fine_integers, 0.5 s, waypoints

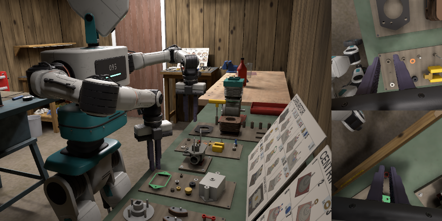R 336 -59 7, 0 0 -100, 69 73 0, 12. L 372 265 96, 0 0 -100, 100 2 0, 30. Base. Camera 732 -863 480, -38 88 -28, 92 39 -3
33627,-5905,688,11596,29183,3,1227,37212,26479,9614,21911,22458,-16,3041,0,0,0

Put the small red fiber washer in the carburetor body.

34941,-7264,5087,10359,30648,-168,1068,37212,26480,9612,21912,22458,-14,3041,-1,2,-1
